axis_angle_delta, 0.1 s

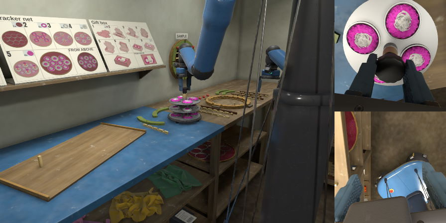R 572 -187 932, 0 0 -100, -42 -91 0, 94. L 579 309 950, 0 0 -100, 41 -91 0, 41. Base. Camera -788 405 1233, 95 1 -30, 0 -100 -1

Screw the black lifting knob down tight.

right position: 0.0 0.0 0.0
left position: 0.0 0.0 0.0; gripper: 5.2
base: 0.0 0.0 0.0
